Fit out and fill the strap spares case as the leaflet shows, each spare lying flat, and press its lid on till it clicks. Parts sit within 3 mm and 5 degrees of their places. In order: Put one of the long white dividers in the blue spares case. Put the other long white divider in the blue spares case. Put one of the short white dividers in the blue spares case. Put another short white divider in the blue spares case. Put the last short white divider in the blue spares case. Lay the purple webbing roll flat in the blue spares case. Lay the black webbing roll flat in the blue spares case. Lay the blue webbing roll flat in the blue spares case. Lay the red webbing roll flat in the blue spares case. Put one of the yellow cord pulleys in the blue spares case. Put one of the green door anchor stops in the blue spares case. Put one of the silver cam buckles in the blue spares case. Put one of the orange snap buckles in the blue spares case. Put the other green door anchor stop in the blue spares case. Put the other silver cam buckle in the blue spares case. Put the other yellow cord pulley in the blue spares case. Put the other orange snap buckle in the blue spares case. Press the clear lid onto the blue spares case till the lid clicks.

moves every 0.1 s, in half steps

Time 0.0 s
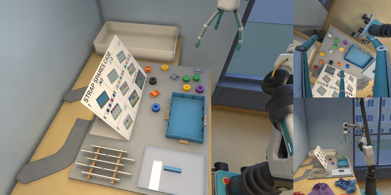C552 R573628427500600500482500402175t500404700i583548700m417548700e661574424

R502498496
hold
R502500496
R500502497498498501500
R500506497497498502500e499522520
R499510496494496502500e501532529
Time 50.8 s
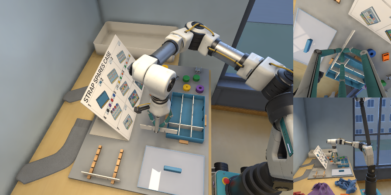C552 R509678350499600500520500598000t500493699i504503699m496503699e548621425

R618504581
R616504582
R615504580
R613504577
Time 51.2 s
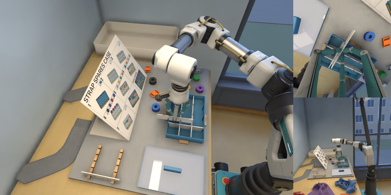C552 R527679363499600500520500598000t500493699i504503699m496503699e563624439

R605504573
R585508558t500517493m516485491e601512556
R563512541e579508540
R537510521
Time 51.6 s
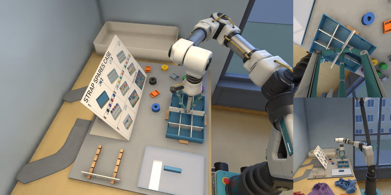C552 R540681372499600500520500598000t500492699i504503699m495503699e579626449

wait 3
R502498499
Ri483485490
hold
R500502500498500501500
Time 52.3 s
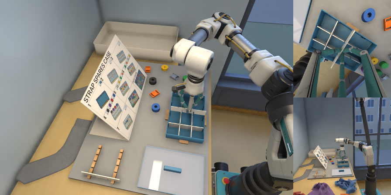C552 R541682373500600500520500598000t500492699i504503699m495503699e582626450

R501506502497500502500
R501510502
R503512500
R502512499
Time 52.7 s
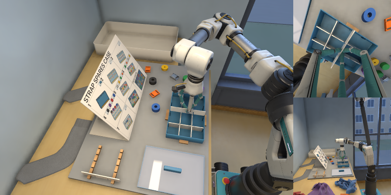C552 R541683374499600499520502598000t500492699i504502699m495503699e583627451

R502514499
R502514499
R500514497
R502514496
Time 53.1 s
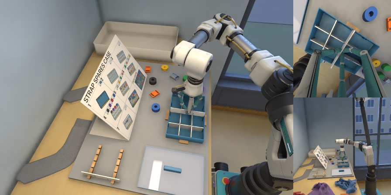C552 R541686374499600499520502598000t500492699i504502699m495503699e584628451

R502512496i484485491m515485492
R502512496
R502512499i480489490m519489490
R502514499
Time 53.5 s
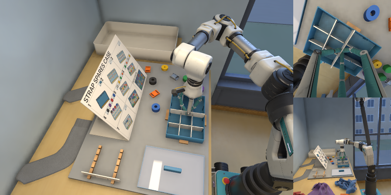C552 R541688374499600499520502598000t500492699i504503699m496502699e584629451

R502514499
R503514498
R500514497
R502514499
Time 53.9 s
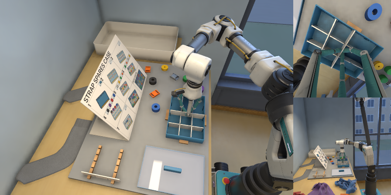C552 R541691374499600499520502598000t500493699i504503699m496503699e584630451

R502514499
R503514498
R503512498
R500508497
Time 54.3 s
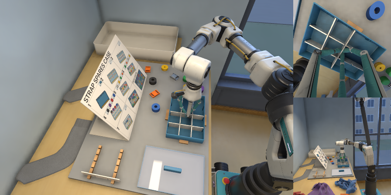C552 R541693374499600499520502598000t500493699i504503699m496503699e585631451

R500504497
hold
hold
R502498499m519488491
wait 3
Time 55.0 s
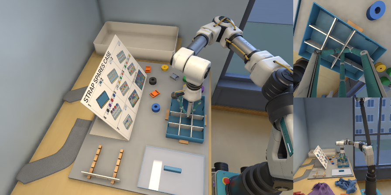C552 R541693374499600499520502598001t500492699i505504699m495504699e585631451

Rt500510497i488492495m512493495
Rt500502499i498499499m502499499
Rt500499500i501500500m499500500
Rt500499500i501501500m499501500
Rt500499500i501501500m498501500
Rt500498500i502501500m498501500
Rt500494500i506503500m495502500
Rm495502500
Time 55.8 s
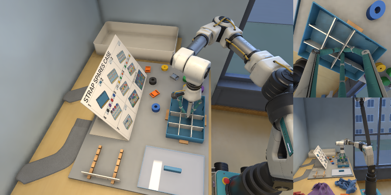C552 R542694374499600499520502598010t500486699i508506699m491506699e585631451

Rt500498500i505502500
Ri505501501m496502501
R500490497i505501501m495502501
R500470497i506501501
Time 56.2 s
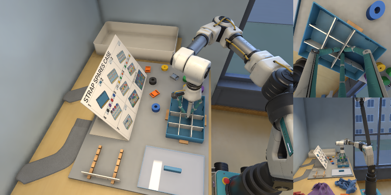C552 R542693374499600499520502598015t500486699i511507699m489507699e585631451

R493452490m495501501
R473444475i502501500
R447450456i499500500m501500500
R418464435
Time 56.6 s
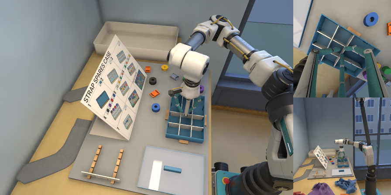C552 R536685370499600498520502598018t500486699i514508700m486508699e579628449

R399476422502500499500i498499500
R388484413m501499500e383482423
R384488411
R382490409
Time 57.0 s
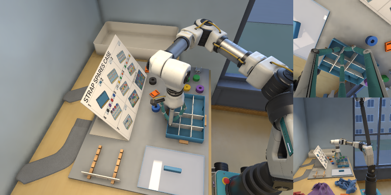C552 R519683357500600499520501598016t500486699i513507700m487507699e560626437

R384494408501500502500
R382494409
R384496408501500502500
R382496409501500502500
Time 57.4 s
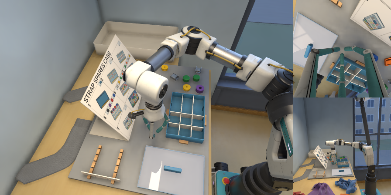C552 R500682343501600500520500598016t500486699i513507700m487507699e544624421

R382498409
R382500409
R384502411
R384502411
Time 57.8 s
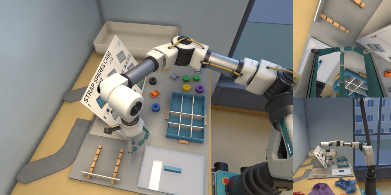C552 R481683329501600500520500598016t500486699i513507700m487507699e532623403

R384504411
R384504408
R385504410
R388504413
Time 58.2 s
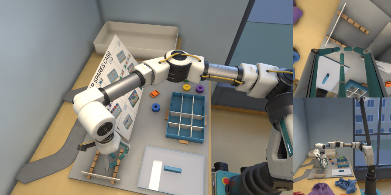C552 R462684315501600500520500598016t500486699i513507700m487507699e525622381

R398506420
R419508437
R445508456
R469504477
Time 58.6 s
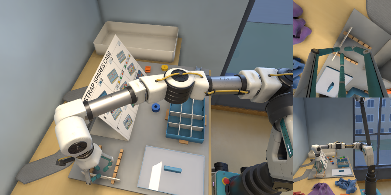C552 R449685306501600500520500598016t500486699i513507700m487507699e523622356

R488502489
hold
hold
R503498498
hold
